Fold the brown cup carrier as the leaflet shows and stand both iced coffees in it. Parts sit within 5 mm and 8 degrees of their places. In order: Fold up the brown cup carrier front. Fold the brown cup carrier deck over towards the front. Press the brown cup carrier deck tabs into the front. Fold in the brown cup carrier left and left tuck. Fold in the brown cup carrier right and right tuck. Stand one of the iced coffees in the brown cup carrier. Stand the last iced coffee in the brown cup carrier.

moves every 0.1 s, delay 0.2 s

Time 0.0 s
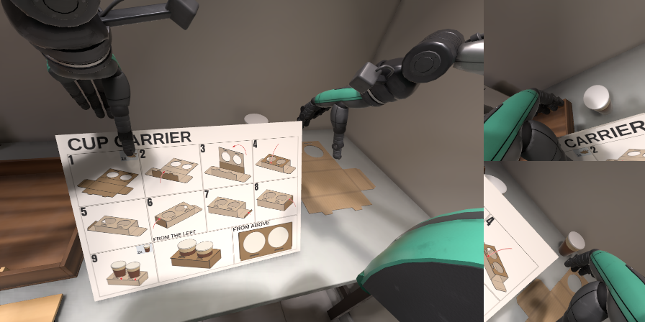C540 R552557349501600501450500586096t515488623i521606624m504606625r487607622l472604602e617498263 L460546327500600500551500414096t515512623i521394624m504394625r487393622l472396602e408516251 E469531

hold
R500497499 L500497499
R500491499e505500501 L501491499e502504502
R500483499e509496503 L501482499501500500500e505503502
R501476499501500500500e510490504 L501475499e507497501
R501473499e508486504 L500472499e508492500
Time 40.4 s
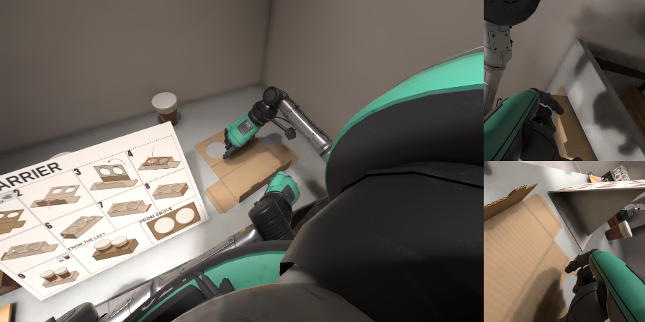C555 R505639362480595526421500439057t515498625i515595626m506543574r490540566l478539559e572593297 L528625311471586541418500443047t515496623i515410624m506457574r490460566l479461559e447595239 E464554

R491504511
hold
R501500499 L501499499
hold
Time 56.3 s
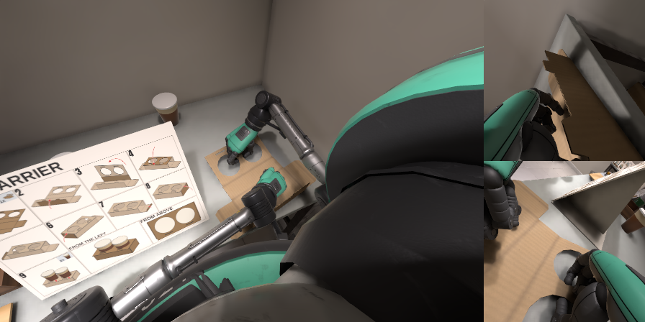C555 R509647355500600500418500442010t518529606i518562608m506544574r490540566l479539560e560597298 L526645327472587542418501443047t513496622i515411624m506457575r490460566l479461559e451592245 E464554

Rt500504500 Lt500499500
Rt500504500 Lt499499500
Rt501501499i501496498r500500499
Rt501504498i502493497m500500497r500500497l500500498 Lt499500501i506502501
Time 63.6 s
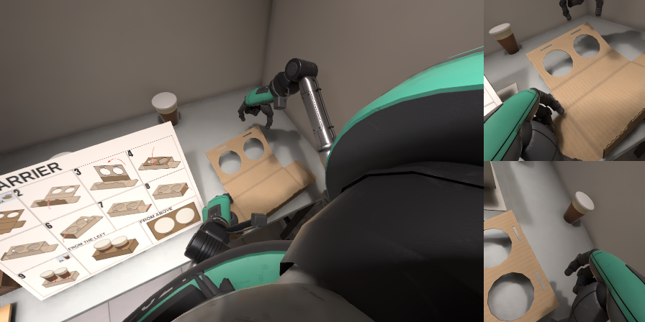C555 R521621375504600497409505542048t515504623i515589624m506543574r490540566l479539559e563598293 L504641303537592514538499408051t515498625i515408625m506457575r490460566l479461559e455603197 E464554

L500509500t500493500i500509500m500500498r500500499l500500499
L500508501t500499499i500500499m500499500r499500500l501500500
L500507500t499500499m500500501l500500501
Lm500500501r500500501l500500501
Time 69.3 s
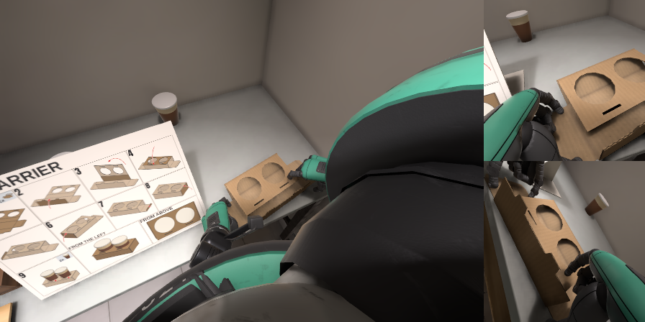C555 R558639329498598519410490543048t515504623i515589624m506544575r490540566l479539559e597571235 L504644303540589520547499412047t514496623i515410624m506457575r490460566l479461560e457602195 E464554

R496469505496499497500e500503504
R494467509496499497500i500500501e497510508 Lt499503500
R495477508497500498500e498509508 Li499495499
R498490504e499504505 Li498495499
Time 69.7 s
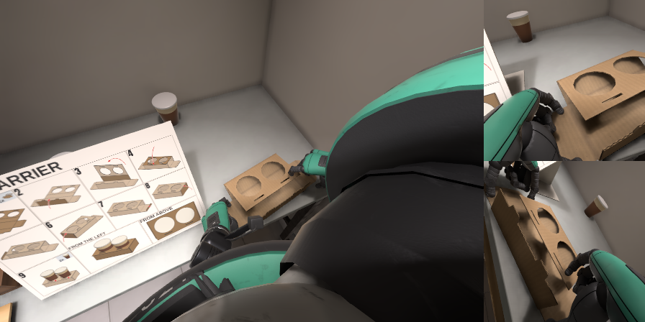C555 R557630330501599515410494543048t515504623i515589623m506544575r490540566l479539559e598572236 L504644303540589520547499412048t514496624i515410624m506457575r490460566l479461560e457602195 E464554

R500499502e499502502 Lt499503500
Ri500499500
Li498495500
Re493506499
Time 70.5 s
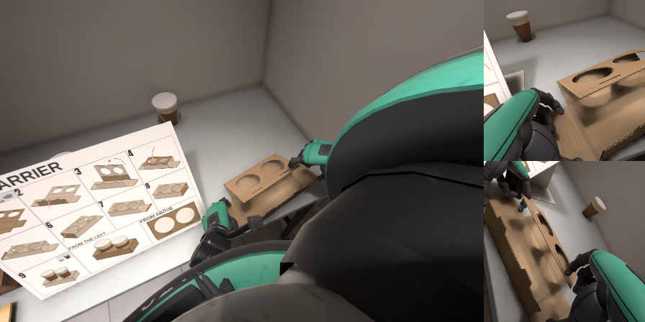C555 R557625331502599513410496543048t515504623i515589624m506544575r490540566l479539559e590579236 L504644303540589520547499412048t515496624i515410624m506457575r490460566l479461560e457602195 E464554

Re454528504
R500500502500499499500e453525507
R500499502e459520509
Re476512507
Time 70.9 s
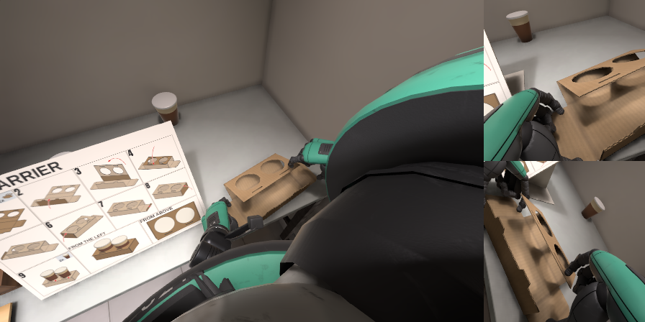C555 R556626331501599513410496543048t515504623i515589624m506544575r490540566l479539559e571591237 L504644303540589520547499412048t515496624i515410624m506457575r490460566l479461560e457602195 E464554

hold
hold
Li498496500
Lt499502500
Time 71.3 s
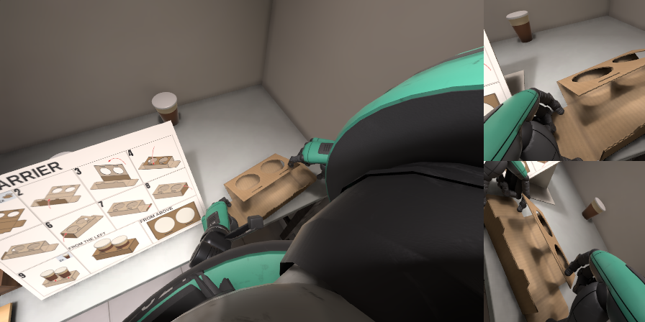C555 R557625331502599513409496542048t515504623i515589624m506544575r490540566l479539559e565594239 L504644303540589520547499412048t515496624i515410624m506457575r490460566l479461560e457602195 E464554

R499499503 Li498497499
R492490513498500499500e520499512
R484479524497500498500e541498528
R477477532495500497500e550496544 Lt500502500
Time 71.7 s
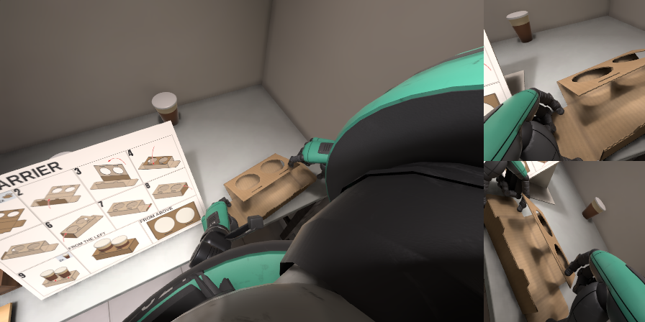C555 R556625332502599512410497542048t515504623i515589624m506544575r490540566l479539559e567594241 L504644303540589520547499412048t515496624i515410624m506457575r490460566l479461560e457602196 E464554

R475482534494500497500e538499554
R475489535495500497500
R476496534497499498500t500499501i500503502
R482504528497493499500t500492501i500509501 L500510498i498498500
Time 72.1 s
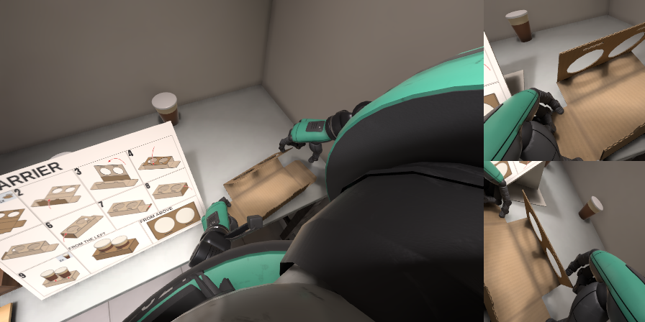C555 R547617345506600506410503542048t515504623i515589624m506544575r490540566l479539559e582594260 L504645303540589520547498412048t515496624i515410623m506457575r490460566l479461560e456602196 E464554

R489509520496487500500t500491501i500509501
R494511515496483500500 Li498498501
R494511513497481500500 Lt500501500
R493510512498481500500
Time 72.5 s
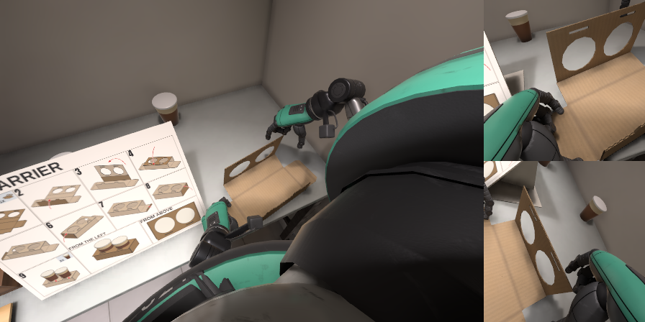C555 R541619355507600501405507531061t515496625i515599625m506544575r490540566l479539559e584594276 L504645303540589520547499412048t515497624i515410624m506457575r490460566l479461560e457602195 E464554

R491509509499481499500
R490508507499481499500 Lt500500499
R490507506500481499500
R490507506500481499500 Lt499499500
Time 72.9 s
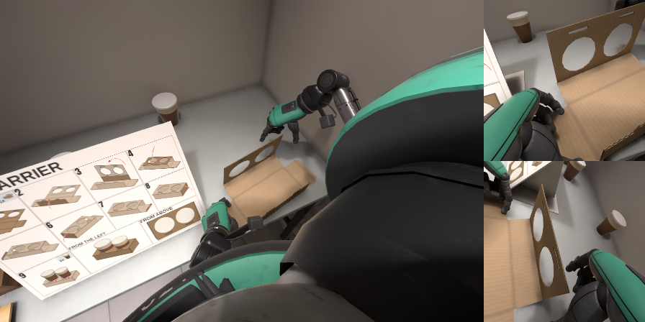C555 R538622358508600500401508508062t515494625i515599626m506544575r490540566l479539559e585592285 L504644303540589521547499412048t516497624i515410624m506457575r490460566l479461560e457602195 E464554

R489508505500481499500
R485509502500481499500 Li498498499
R480511498501481499500
R473514490501482499500
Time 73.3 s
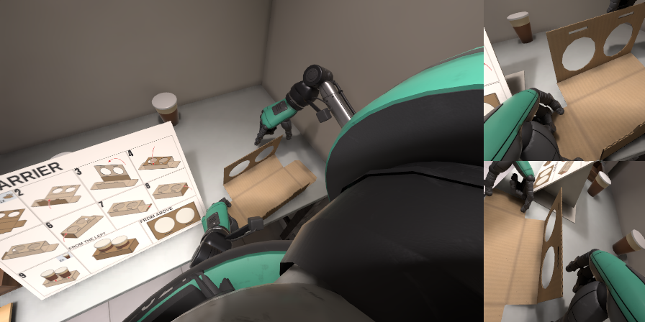C555 R533625361509600502403509478062t515494625i515599626m506544575r490540566l479539559e583589296 L504644303540589521547500412048t516496623i515410624m506457575r490460566l479461560e457602195 E464554

R466517483501483499500 Lt500499500i498499500
R462519477500485499500
R462520475500486499500
R469525473500488500500e486510493 Lt500498500
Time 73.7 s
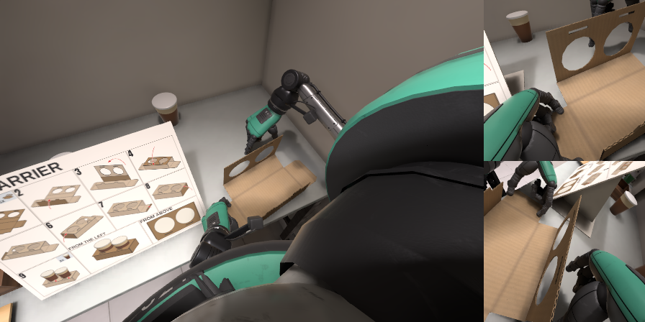C555 R521631356510599505412511454062t515494625i515599626m506544575r490540566l479539559e579590299 L504645303540589520547499412048t516496624i515410624m506457575r490460566l479461560e457602195 E464554

R478528472500491501500 Li498500500
R488521479500495501500
R496509491 Lt500497500
hold
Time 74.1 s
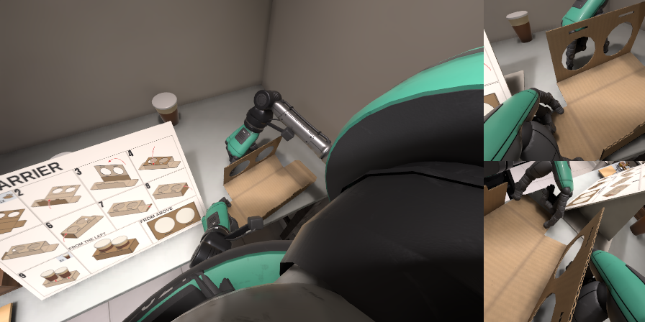C555 R510642345510599507420512441062t515494625i515599626m506544575r490540566l479539559e575593296 L504644303540589520547499412048t516496623i515410624m506457575r490460566l479461560e457602195 E464554

R500500502500500500500 Li497501501
Lt500497500
hold
Lt500498500i498501500
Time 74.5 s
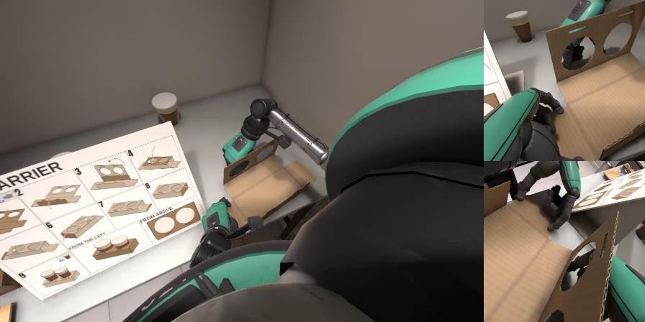C555 R510642344510599507420512441062t515494625i515599626m506544575r490540566l479539559e575593296 L504644303540589521547499412047t516495623i515410624m506457575r490460566l479461560e457602195 E464554

R500501500
R502501498501500499500
R504499496502500497500 Lt499498500
R504494494504500495500 Lt499497501
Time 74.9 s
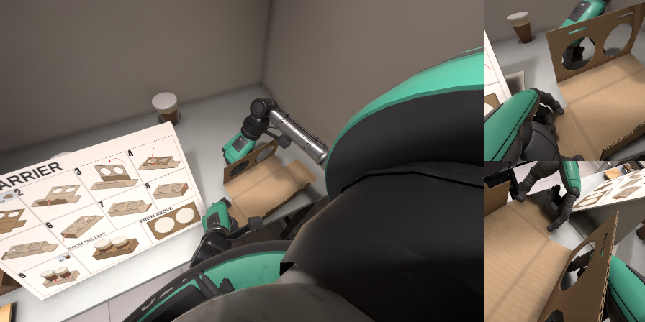C555 R510643344510599508420513441062t515494625i515599626m506544575r490540566l479539559e575593295 L504644303540589521547500412045t517494623i515410624m506457575r490460566l479461560e457602195 E464554

R503488493505500493500
R503485491506502491500
R504485489506505491500i502501500
R504488489505507492500 Lt499498500
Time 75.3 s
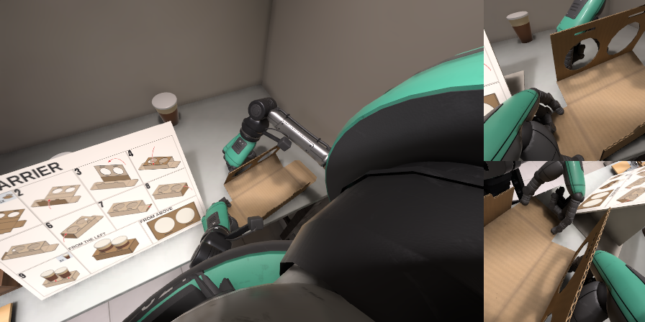C555 R512638341520597514421524443062t515494625i514598626m506544575r490540566l479539559e578592295 L504644303540589521547499412045t517493624i515411624m506457575r490460566l479461560e457602195 E464554

R504491490504508493500
R504493490503508494500
R504494490503509494500i503502499 Lt499499500
R504493488503511494500
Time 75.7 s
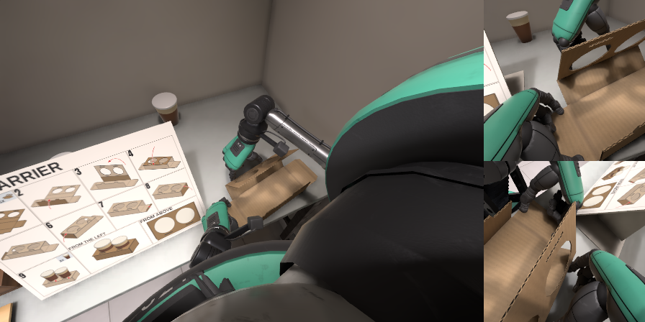C555 R514634337531593518419536454062t515494625i514598626m506544575r490540566l479539559e580592293 L504644303540589521547499412045t517494624i515411624m506457575r490460566l479461560e457602195 E464554

R505493486502514493500
R506494485502517493500i503503500e498505488 Lt499499499
R505495485501519493500i503503500
R505497487500520495500
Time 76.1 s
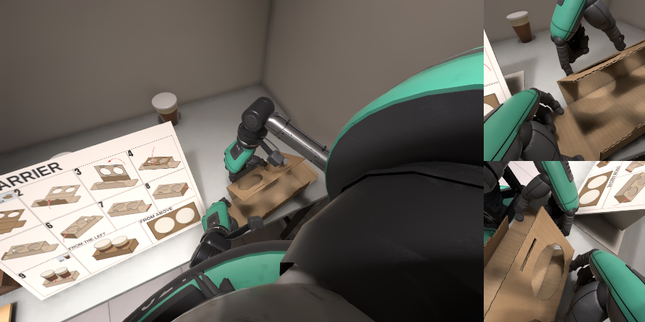C555 R516631332542589515415545472062t515494625i515599625m506544575r490540566l479539559e581593289 L504644303540589521547499412045t517494624i515411624m506457575r490460566l479461560e457602195 E464554

R506499489500519498500
R507500492499519500500
R507500494499519502500i502500500
R507501496499519503500 Lt498499500
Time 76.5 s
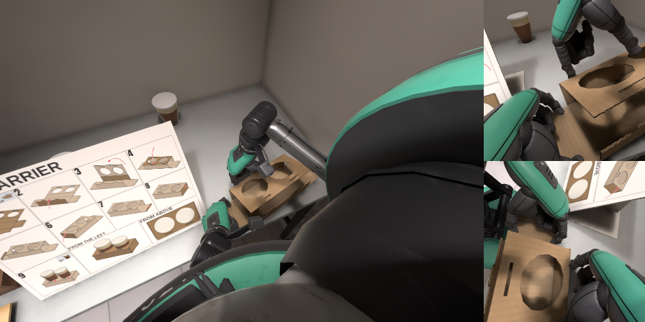C555 R518629327548588502412548496063t515494625i516601625m506544575r490540566l479539559e581594283 L504644303540589521547500412045t516493623i515411624m506457575r490460566l479461560e457602195 E464554

R507502497500519504500i501498501
R508502498500518504500i500497501
R507501499501516505500i500495502 Lt498498501
R506501499501514505500e500500475 Li499501501
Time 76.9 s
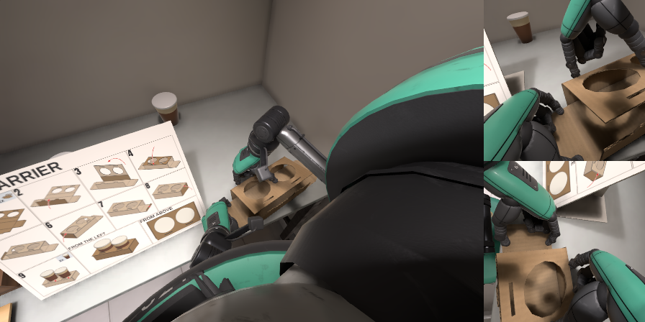C555 R521630325542590490412543520064t515494625i517603625m506544575r490540566l479539559e582595274 L504644303540589521547500412045t516493623i515411624m506457575r490460566l479461560e457602195 E464554

R504500499502513505500i499495501
R503500499501508504500i499497501
Rt500508502i499493502m500500498r500500499l500500499
R500500501500500500500t500514502i500487503m500500497r500500497l501500497
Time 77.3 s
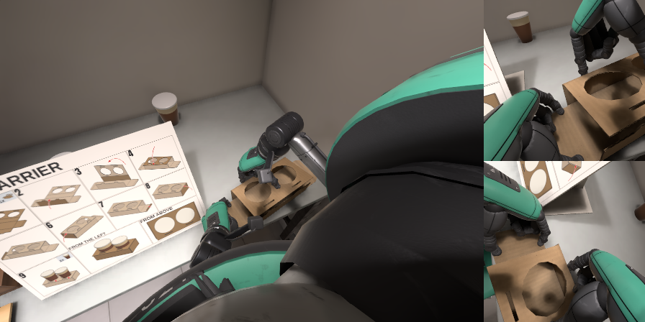C555 R523630324534593486414537536063t515495625i516600626m506544575r490540566l479539559e582595267 L504644303540589521547499412044t516493624i515411625m506457575r490460566l479461560e457602195 E464554

R500500501t500515502i500485503m500500497 Li498501500
Rt500515500i500483502m500500497r500500497l501501497 Lt498500499
Rt500510500i500487501m500500497r500500497l501501497
Rt501505500m500500497
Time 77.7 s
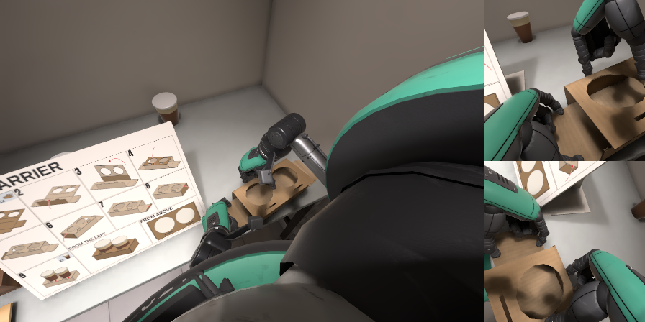C555 R523630324534593486414537536044t515509627i515591628m506544572r490540563l479539557e582595265 L504644303540589521547499412045t516493624i515411625m506457575r490460566l479461560e457602195 E464554

Rt500480498i500517497m500500504r500501504l500499504
Ri501521496 Li498501499
Ri501519495l500500504 Lt499499500
Rt500492498r500500502
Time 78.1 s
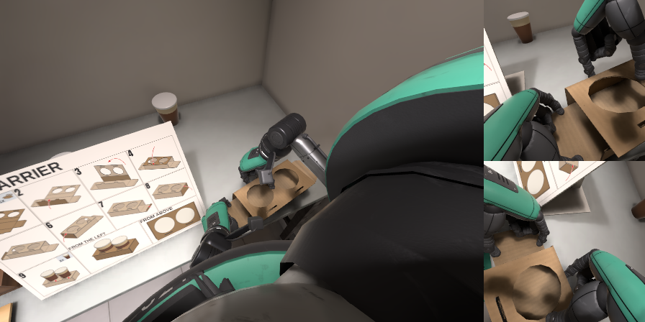C555 R523630324534593486414537536056t515500626i515599626m506544573r490540564l479539558e582595265 L504644303540589521547500412045t516493623i515411624m506457575r490460566l479461560e457602195 E464554

Li498501500
Rt500499500i500502499
Ri500501499
Ri501500499 Lt498498501
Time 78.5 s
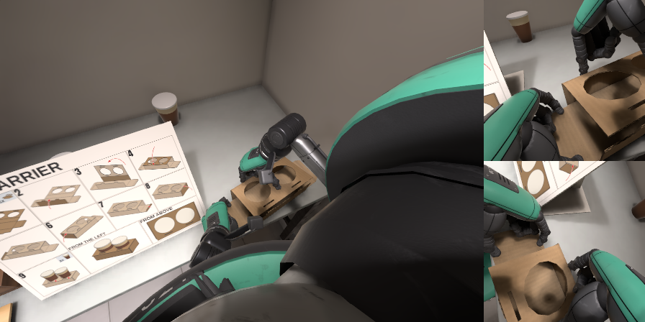C555 R523630324534593486414537536066t515493624i515603624m506544574r490540566l479539559e582595265 L504645303540589520547499412045t516493623i515410623m506457575r490460566l479461560e457602195 E464554

Rt500501500i501500498
Li498502501
Ri500501498
Lt498499500
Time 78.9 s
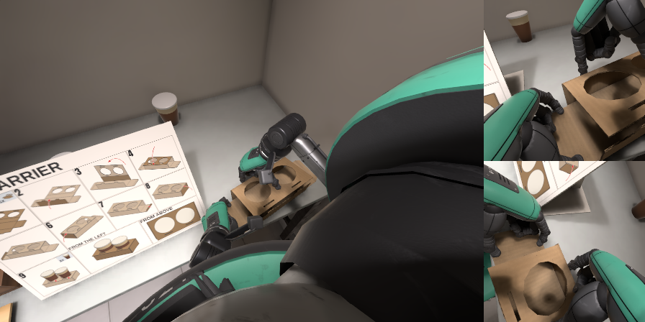C555 R523630324534593486414537536064t515494624i516602624m506544574r490540566l479539559e582595265 L504644303540589520547499412044t516493624i515410624m506457575r490460566l479461560e457602195 E464554

hold
Ri500498501
Ri500497502 Lt498500500
Ri500496502
Ri500496502
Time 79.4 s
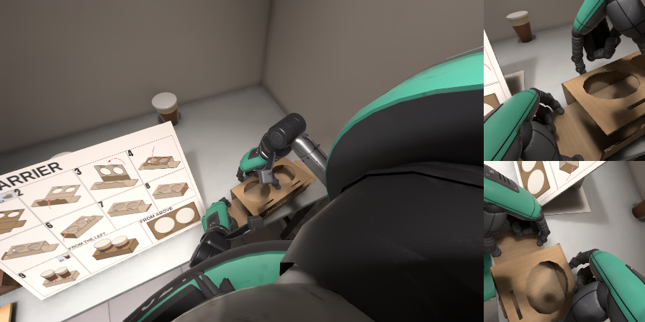C555 R523630324534593486414537536065t515494624i515603623m506544574r490540566l479539559e582595265 L504644303540589520547499412044t516493624i515411624m506457575r490460566l479461560e457602195 E464554

R501501499i500495502
R502503497
R503504496500501500500i500495501 Li497501500
R503503496i500496501 Lt498500499
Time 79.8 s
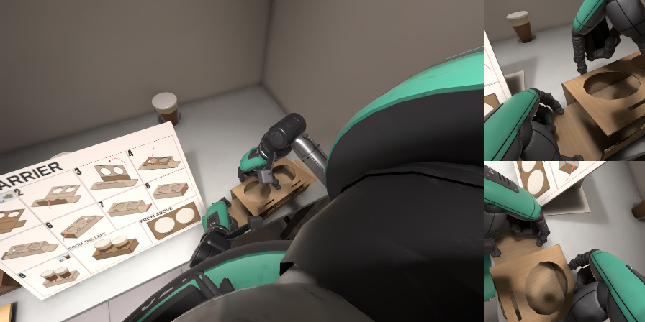C555 R523630324534593486414537536064t515494624i515601625m506544574r490540566l479539559e582594264 L504644303540589521547499412045t516493624i515411624m506457575r490460566l479461560e457602195 E464554

R503502497
R502502498
Ri501496501 Lt498500500
hold
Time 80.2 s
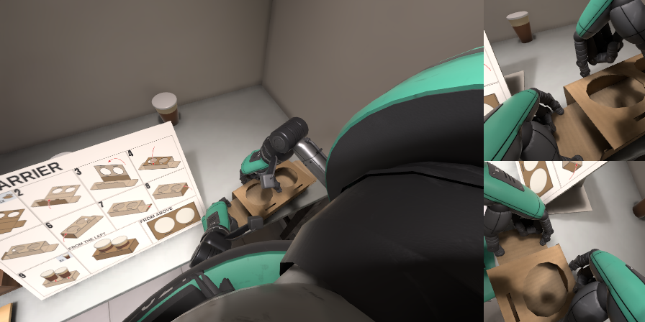C555 R524631322533593486415536537063t515494624i514600625m506544574r490540566l479539559e583594262 L504644303540589521547500412045t516494623i515411624m506457575r490460566l479461560e457602195 E464554

Ri502496501
Li498501500
Ri502496501
hold
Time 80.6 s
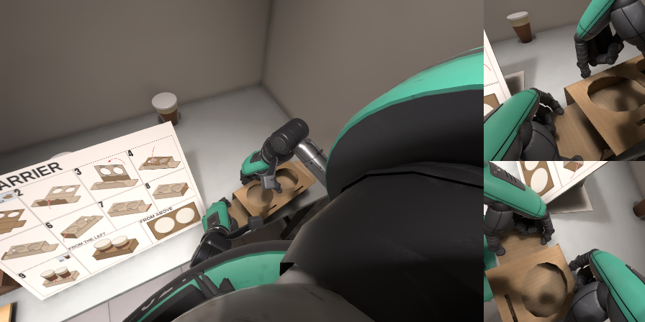C555 R524631322533593486415536537063t515494624i514599625m506544574r490540566l479539559e583594262 L504644303540589521547500412045t516494623i515411624m506457575r490460566l479461560e457602195 E464554

hold
Ri501497501 Lt498499501i499501501
hold
Ri500498501
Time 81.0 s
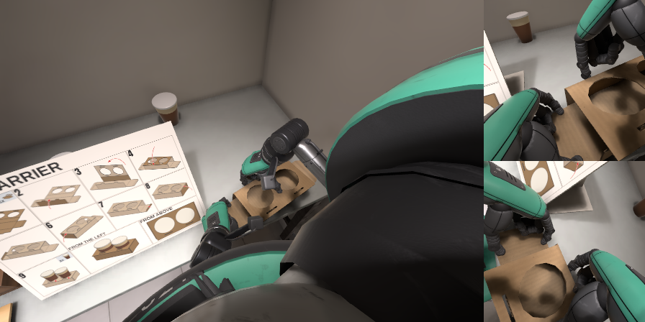C555 R524631322534593486415536537062t515494624i515598626m506544574r490540566l479539559e583594262 L504644303540589521547499412045t516493624i515411624m506457575r490460566l479461560e457602195 E464554

R500501501
R500503502 Lt498500500
R499504502
R500505501 Li498500500
R500505501 Lt498501500
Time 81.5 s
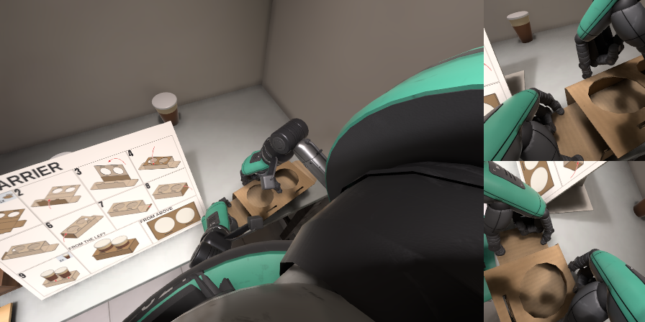C555 R524632322534593486415537537062t515494624i515599626m506544574r490540566l479539559e583594262 L504644303540589521547499412044t516493624i515411625m506457575r490460566l479461560e457602195 E464554

R500505501 Lt499501500
R500506501i501499500 Li498500499
R499507501
R499507501 Lt499502499
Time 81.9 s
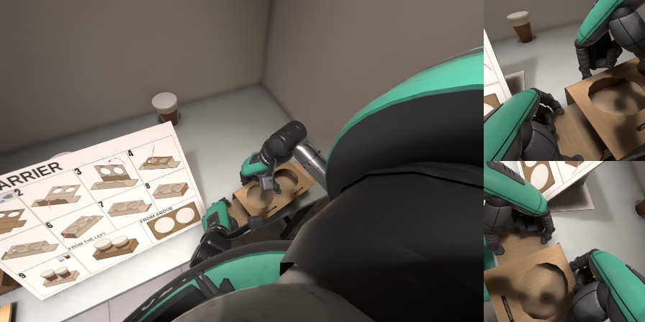C555 R524634323534593486415537537062t515494624i515598626m506544574r490540566l479539559e583594262 L504644303540589521547499412045t516493624i515411624m506457575r490460566l479461560e457602195 E464554

R499505502
R500505502i500499500
Rt500503501 Lt498502500
R500503501 Lt497502500
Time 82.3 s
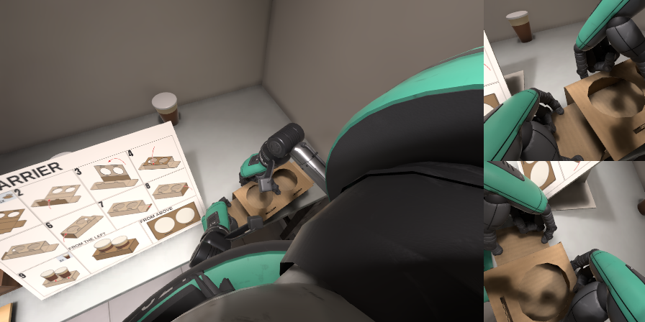C555 R523636323534593485415537537064t515492624i516598626m506544574r490540566l479539559e583594263 L504645304540589520547499412045t516494623i515411623m506457575r490460566l479461560e457602195 E464554

Rt500504501i500501500 Li498500501
Rt500505501
Rt499506501 Li498500501
hold
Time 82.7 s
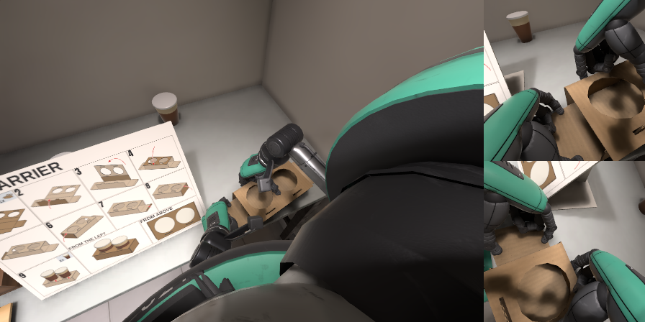C555 R523636323534593485415537537065t515492624i515599626m506544574r490540566l479539559e583594263 L504644304540589521547499412045t516494623i515411624m506457575r490460566l479461560e457602195 E464554

Rt500506502
R500497502t500507502 L500508498497501501500
R497480506 L499500498497505503500
R495464509500498501500 L499493499497509505500
R497459508500495502500t500500499 L498492500499511506500
